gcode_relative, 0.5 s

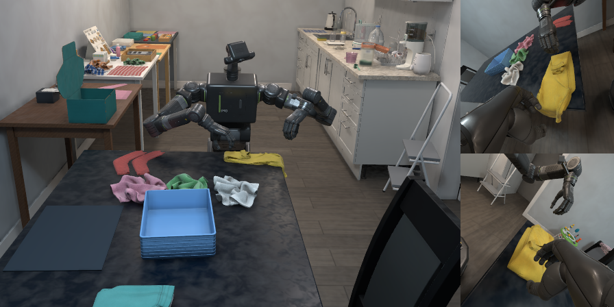R 474 -40 821, 0 16 -99, 2 99 16, 41, tips 15 19 124, 21 75 125, 4 75 125, -13 75 121, -28 77 109. L 468 290 882, 0 0 -100, -57 82 0, 31, tips 15 -24 124, 21 -70 126, 4 -70 125, -13 -71 122, -28 -72 109. Base. Camera 2601 -64 1632, -93 2 -37, 2 100 2

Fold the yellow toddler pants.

T1 G91 G1 X0.0 Y7.1 Z-32.7 A0.1 B0.0 C0.0 S41.3
T2 G91 G1 X-0.1 Y0.1 Z0.0 A0.0 B0.0 C0.0 S31.0
